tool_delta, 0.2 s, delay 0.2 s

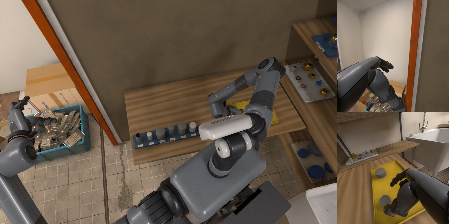R 388 1138 690, 22 71 67, 89 13 -43, 34, tips 16 12 123, 27 81 125, 6 43 75, -13 40 66. L -463 637 386, 13 67 73, 81 36 -47, 96, tips 17 13 122, 29 -106 123, 6 -107 125, -18 -107 121. Camera 1208, -2 86 51, 100 2 0

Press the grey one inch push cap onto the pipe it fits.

R504498511500500500494t501505500i500495499m500500500r500500500 L499500500
